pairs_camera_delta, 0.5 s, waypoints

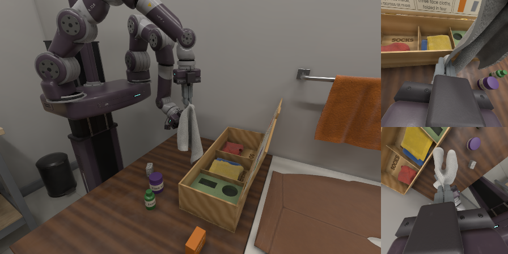R -13 -104 721, 1 91 41, -92 17 -36, 6. L 10 33 813, 63 70 -33, -68 30 -66, 7. Base. Camera 532, -1 -91 -41

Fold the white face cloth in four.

R: position x=-1 y=+3 z=+0 rotation rx=+0.0 ry=-3.7 rz=-1.5 grip=-2 | L: position x=+3 y=-2 z=+6 rotation rx=+1.3 ry=+0.2 rz=-0.6 grip=-3 | base forward=+0 left=+0 turn_left=+0.0
